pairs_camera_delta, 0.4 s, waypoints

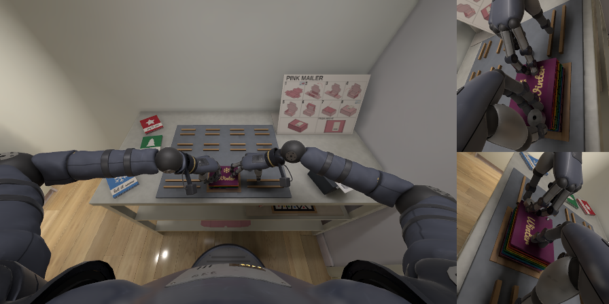R 70 100 626, -15 58 80, -97 -23 -1, 96, tips 16 -9 124, 24 102 126, 6 102 125, -10 40 66, -21 39 59. L -68 109 606, 0 61 79, -85 41 -32, 17, tips 16 -30 125, 24 -62 126, 5 -63 125, -10 -43 56, -22 -42 51. Base. Head 0 52. Camera 615, 0 -61 -79

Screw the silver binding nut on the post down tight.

R: position x=+1 y=+2 z=+2 rotation rx=-0.3 ry=+0.4 rz=-0.4 grip=-1 thumb thumb_x=+0 thumb_y=+0 thumb_z=+0 index index_x=+0 index_y=+0 index_z=+0 middle middle_x=+0 middle_y=-2 middle_z=+0 ring ring_x=+0 ring_y=+0 ring_z=+0 little little_x=+0 little_y=+0 little_z=+0 | L: position x=+0 y=-1 z=+1 rotation rx=+0.0 ry=+0.1 rz=+0.1 grip=+8 thumb thumb_x=+0 thumb_y=+5 thumb_z=+0 index index_x=+0 index_y=-4 index_z=+0 middle middle_x=+0 middle_y=-5 middle_z=+0 ring ring_x=+0 ring_y=+0 ring_z=+0 little little_x=+0 little_y=+0 little_z=+0 | base forward=+0 left=+0 turn_left=+0.0 | head pan=+0.0 tilt=-0.1
